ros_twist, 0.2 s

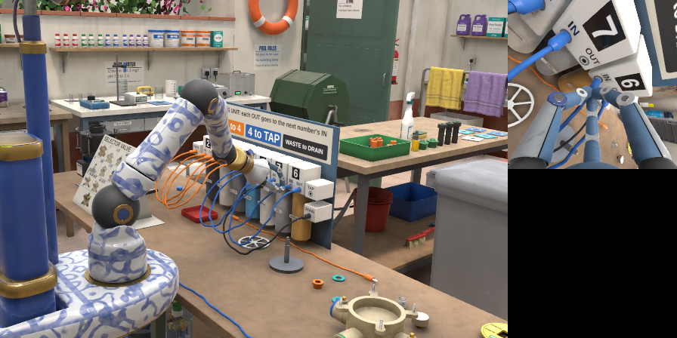R 697 127 215, 84 -12 -53, 14 -90 42, 1, tips 0 -8 147, 5 3 144, -10 5 147. Base. Camera -477 -1169 741, 61 75 -26, 78 -62 4

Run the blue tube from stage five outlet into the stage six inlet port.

twist: {linear: {x: 0.037, y: -0.005, z: 0.005}, angular: {x: 0.00, y: 0.00, z: 0.00}}
gripper: {position: 0.000}
thumb: {thumb_x: 0.000, thumb_y: 0.000, thumb_z: 0.000}
index: {index_x: 0.000, index_y: 0.000, index_z: 0.000}
middle: {middle_x: 0.000, middle_y: 0.000, middle_z: 0.000}
cmd_vel: {linear: {x: 0.000, y: 0.000}, angular: {z: 0.00}}
